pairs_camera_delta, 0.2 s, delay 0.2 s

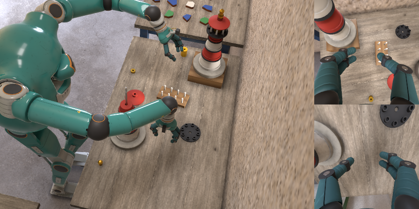R 33 138 1608, -4 58 82, 96 25 -13, 60, tips 0 -39 146, 12 38 147, -12 38 147. L 93 -244 1756, 48 68 55, -43 73 -53, 50, tips 0 34 146, 12 -33 147, -12 -33 147. Base. Camera 1504, 4 -58 -82

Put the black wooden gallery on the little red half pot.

R: position x=+0 y=-1 z=+1 rotation rx=-0.1 ry=-0.1 rz=+0.1 grip=+1 thumb thumb_x=+0 thumb_y=+0 thumb_z=+0 index index_x=+0 index_y=+0 index_z=+0 middle middle_x=+0 middle_y=+1 middle_z=+0 | L: position x=+1 y=+0 z=+1 rotation rx=+0.0 ry=+0.0 rz=+0.1 grip=-1 thumb thumb_x=+0 thumb_y=+0 thumb_z=+0 index index_x=+0 index_y=+0 index_z=+0 middle middle_x=+0 middle_y=+0 middle_z=+0 | base forward=+58 left=-7 turn_left=+9.9
